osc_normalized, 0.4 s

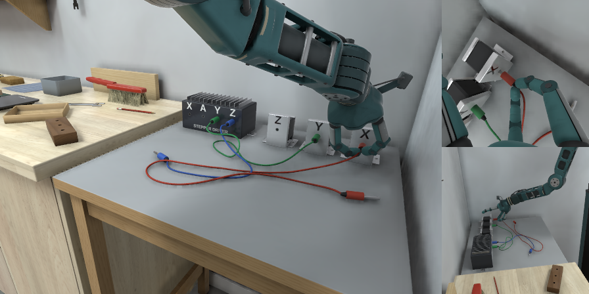R 508 -260 51, 44 -27 -86, -90 -7 -44, 74, tips 0 -116 131, 8 5 148, -9 5 149. Base. Camera -91 -218 271, 84 38 -39, 42 -91 1

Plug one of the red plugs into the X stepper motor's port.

[0.074, -0.004, 0.004, 0.000, 0.000, 0.000, 0.04, 0.000, 0.000, 0.000, 0.000, 0.000, 0.000, 0.000, 0.000, 0.000, -0.001, 0.000, -0.001]
